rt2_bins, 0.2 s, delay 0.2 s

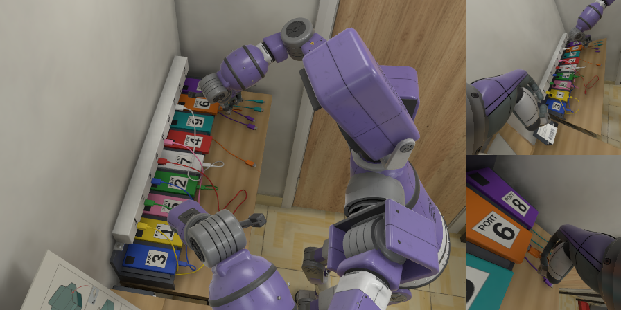R 433 -404 914, -21 6 -98, -15 -99 -2, 0, tips 18 39 107, 19 52 108, 6 45 65, -10 42 58. L 391 234 1264, 0 0 -100, -71 70 0, 5, tips 17 -32 106, 18 -62 108, 6 -43 74, -10 -41 66. Base. Camera 256 595 2078, 10 -57 -82, -98 -17 0

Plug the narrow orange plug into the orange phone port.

0 129 128 129 128 128 128 255 128 128 128 128 128 128 128 128 128 128 128 128 128 128 128 128 128 128 242 128 128 128 128 128 128 128 128 128 128 128 128 128 128 128
